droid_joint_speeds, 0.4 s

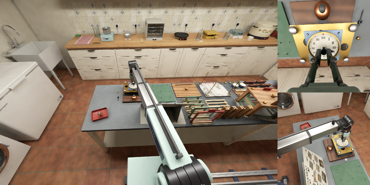R joints -13 88 188 188 0 -88 13, 865 188 145, 0 0 -100, 0 100 0, 17. Torso joints 711. Base. Head -2 48. Camera 34 167 900, 67 -3 -74, -4 -100 0

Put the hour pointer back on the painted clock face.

[0.00, -0.06, 0.001, 0.001, 0.00, 0.06, 0.00, 1.00, 0.000, 0.000, 0.000, 0.000, 0.00, 0.00]
